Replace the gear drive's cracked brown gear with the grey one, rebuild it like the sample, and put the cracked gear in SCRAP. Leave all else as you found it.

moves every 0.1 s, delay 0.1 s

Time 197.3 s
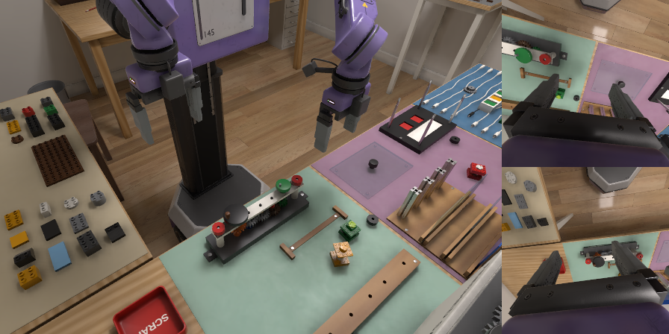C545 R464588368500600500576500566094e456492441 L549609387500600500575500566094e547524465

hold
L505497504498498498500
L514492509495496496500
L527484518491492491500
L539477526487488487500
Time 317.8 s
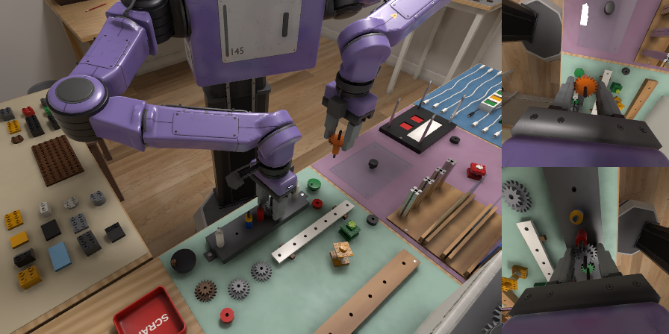C545 R512641361500600500437500578057e429573363 L550610385500600500561500421042e612525433

hold
hold
R500487500
R500473500
R500458500e498478497
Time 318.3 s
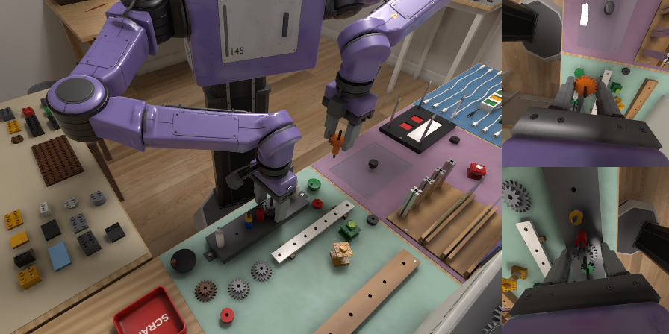C545 R512639361500600500437500578056e429571363 L550610385500600500561500421042e612525433

R498452499500500500474e495478498
R489461491500501500500
R479478483500502500500
R479507484
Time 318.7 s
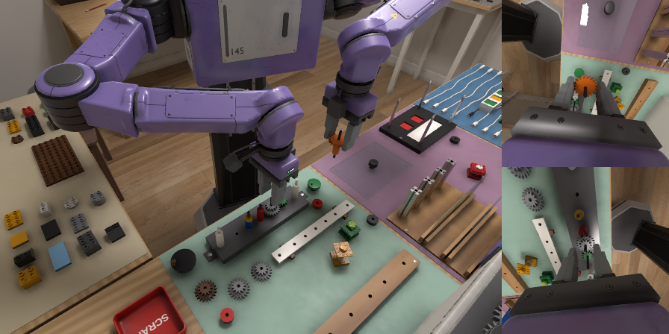C545 R511626360500600499438501578030e426565363 L550610385500600500561500421042e612525433

R486529489
R493538495e496521504
R498534498
R500522500
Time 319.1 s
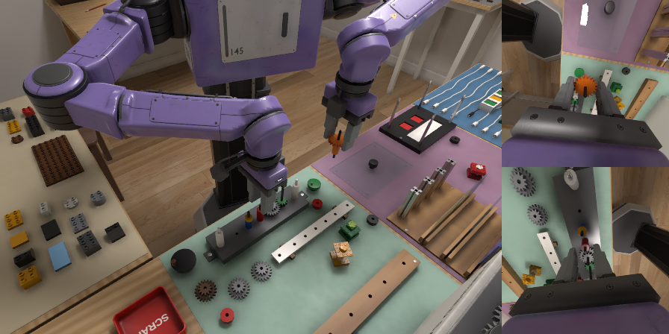C545 R506635356500600500439500579030e423570364 L550610385500600500561500421042e612525433

R500512500
hold
hold
hold
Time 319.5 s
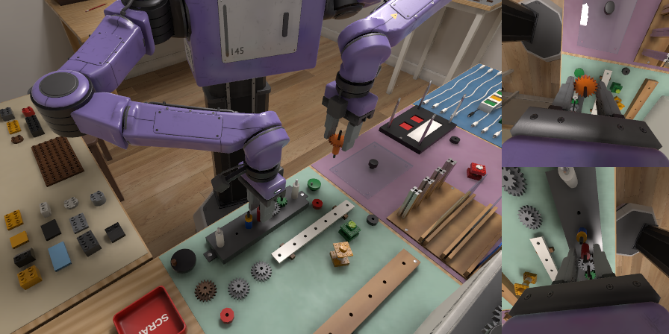C545 R506638356500600500439500579030e423571364 L550610385500600500561500421042e612525433

hold
R500500501500500500470
hold
hold
hold
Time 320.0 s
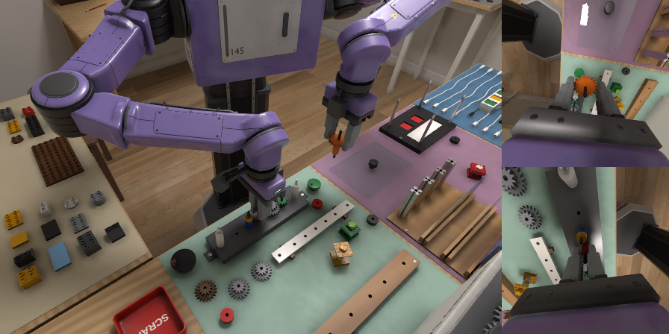C545 R506638356500600500439500579015e423571364 L550610385500600500561500421042e612525433

hold
hold
R500487500
R500475500
R500464499
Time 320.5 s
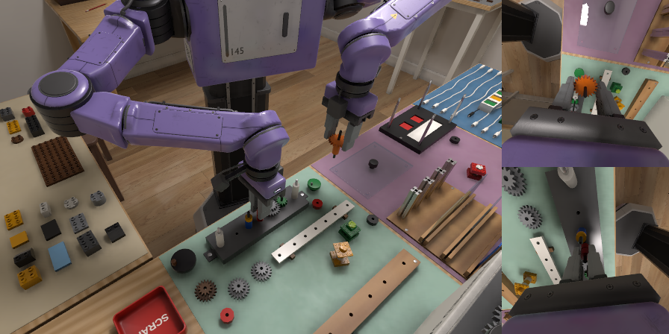C545 R506633356500600499439501579015e423570364 L550610385500600500561501421042e612525433

R501461501e499482498
R506465505
R512473510
R516485513
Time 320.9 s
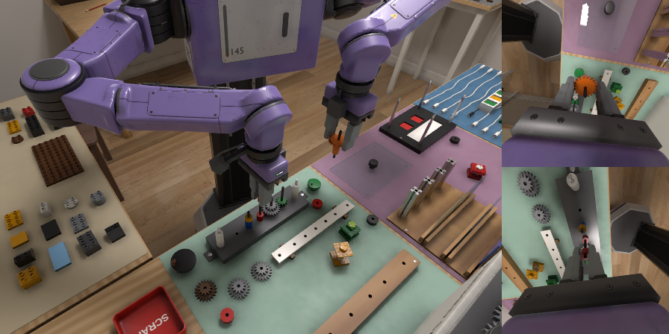C545 R508623358500600499439501579015e424564363 L550610385500600500561500421042e612525433

R517495513
R513500510
R509502506
R504501503
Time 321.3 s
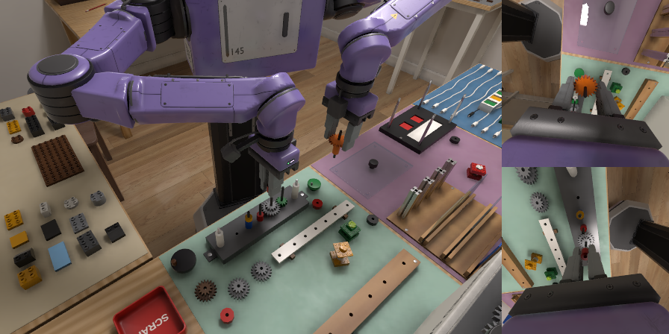C545 R512623360500600499439500579015e428563362 L550610385500600500561500421042e612525433

hold
hold
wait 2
R500508501
R500515501
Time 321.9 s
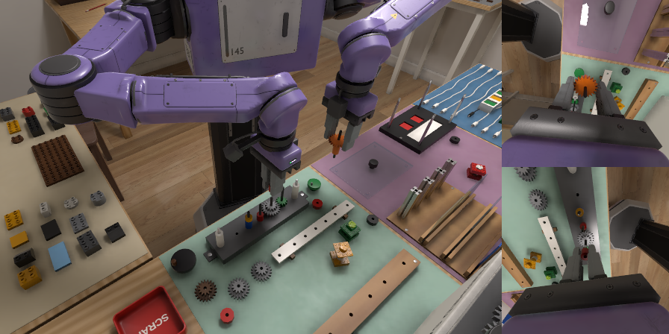C545 R512623361500600500439500579015e429563362 L550610385500600500561500421042e612525433

R500519501501501500500e501514501
R500517500e501512501
R500513500
R500510500
